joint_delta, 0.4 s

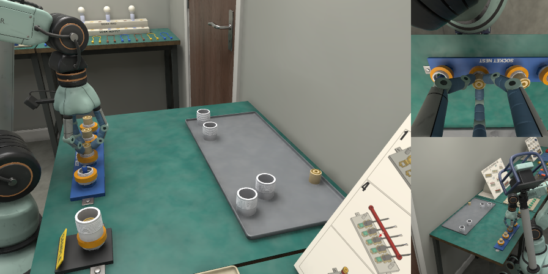R joints -26 -46 143 -6 70 -33, 147 47 65, 0 0 -100, 50 87 0, 18, tips 0 -17 145, 13 7 145, -16 9 145. Torso joints 23. Base. Camera 237 -691 444, 23 86 -46, 97 -26 0

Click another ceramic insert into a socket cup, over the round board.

R499499498500503501501t500498500i502501500m498501500 B500500500
